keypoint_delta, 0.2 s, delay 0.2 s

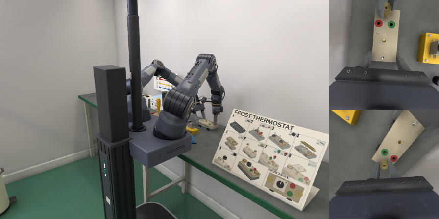R 344 553 1392, 0 100 1, 18 -1 98, 23. L 265 577 1478, 29 90 -33, -76 0 -65, 66. Base. Camera 612, 0 31 95, 100 0 0

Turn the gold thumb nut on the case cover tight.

R499500501477500522525500476 L500500500504500503496500496 B500500500
